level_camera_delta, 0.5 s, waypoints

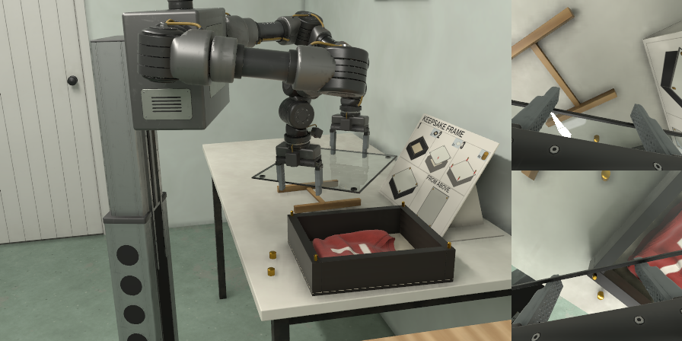R 102 485 1400, 4 100 7, 87 0 -49, 96. L 286 482 1729, -4 100 -7, 87 0 -48, 96. Base. Camera 639, -1 29 96, 100 4 0

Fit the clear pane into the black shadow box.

R502497507503500499499 L498499492497500500499 B500500467
